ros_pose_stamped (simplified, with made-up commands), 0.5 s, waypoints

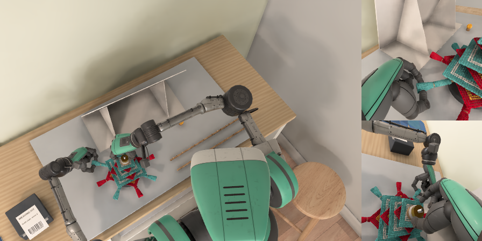R 451 164 980, 1 -2 -100, 55 83 -1, 21, tips 15 21 125, 15 71 126, 6 44 74, -10 40 66, -21 39 60. L 542 245 843, -37 -43 -82, -77 64 1, 5, tips 17 -31 107, 19 -57 110, 6 -45 63, -10 -43 55, -22 -42 51. Base. Camera -45 374 2261, 35 -33 -88, -57 -82 8
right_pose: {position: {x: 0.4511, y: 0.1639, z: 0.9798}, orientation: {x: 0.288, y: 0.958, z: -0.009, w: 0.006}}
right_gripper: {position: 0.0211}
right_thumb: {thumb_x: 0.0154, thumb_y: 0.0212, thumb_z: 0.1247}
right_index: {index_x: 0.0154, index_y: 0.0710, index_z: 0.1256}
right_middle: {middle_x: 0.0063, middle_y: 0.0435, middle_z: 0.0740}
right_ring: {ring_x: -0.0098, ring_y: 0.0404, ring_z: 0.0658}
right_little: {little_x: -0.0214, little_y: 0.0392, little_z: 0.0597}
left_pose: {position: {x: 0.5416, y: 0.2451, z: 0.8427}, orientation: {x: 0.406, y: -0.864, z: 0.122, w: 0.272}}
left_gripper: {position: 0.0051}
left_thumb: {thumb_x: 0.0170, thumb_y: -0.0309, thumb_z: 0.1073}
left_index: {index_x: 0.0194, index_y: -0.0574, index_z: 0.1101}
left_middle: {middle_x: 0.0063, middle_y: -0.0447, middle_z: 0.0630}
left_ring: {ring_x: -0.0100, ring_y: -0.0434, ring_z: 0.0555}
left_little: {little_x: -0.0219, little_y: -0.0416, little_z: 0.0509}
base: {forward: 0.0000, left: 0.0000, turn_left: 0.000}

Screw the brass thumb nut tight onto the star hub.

right_pose: {position: {x: 0.4525, y: 0.1652, z: 0.9784}, orientation: {x: -0.240, y: 0.971, z: -0.009, w: 0.001}}
right_gripper: {position: 0.0173}
right_thumb: {thumb_x: 0.0153, thumb_y: 0.0226, thumb_z: 0.1244}
right_index: {index_x: 0.0153, index_y: 0.0647, index_z: 0.1257}
right_middle: {middle_x: 0.0062, middle_y: 0.0436, middle_z: 0.0737}
right_ring: {ring_x: -0.0100, ring_y: 0.0403, ring_z: 0.0648}
right_little: {little_x: -0.0210, little_y: 0.0393, little_z: 0.0593}
left_pose: {position: {x: 0.5418, y: 0.2458, z: 0.8427}, orientation: {x: 0.401, y: -0.865, z: 0.125, w: 0.274}}
left_gripper: {position: 0.0000}
left_thumb: {thumb_x: 0.0166, thumb_y: -0.0366, thumb_z: 0.1020}
left_index: {index_x: 0.0213, index_y: -0.0408, index_z: 0.1000}
left_ring: {ring_x: -0.0102, ring_y: -0.0437, ring_z: 0.0553}
left_little: {little_x: -0.0210, little_y: -0.0403, little_z: 0.0521}
base: {forward: -0.0001, left: -0.0001, turn_left: -0.001}
